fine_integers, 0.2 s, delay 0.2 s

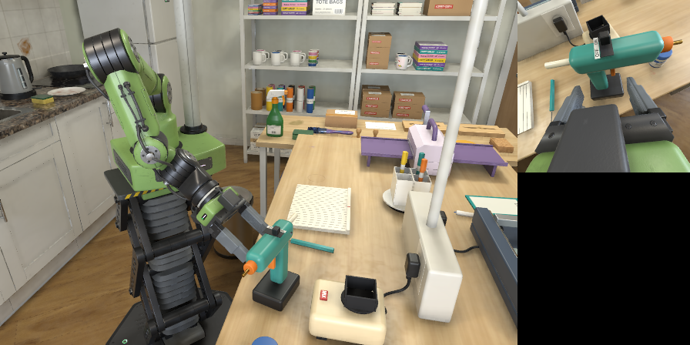R 512 37 977, 71 40 -58, 48 -87 0, 82. Camera 1068 -298 1449, -77 47 -43, 53 85 -1
51179,3657,97688,-25184,-6506,-13047,8159

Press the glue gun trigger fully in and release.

54226,5459,95459,-25181,-6523,-13055,8159
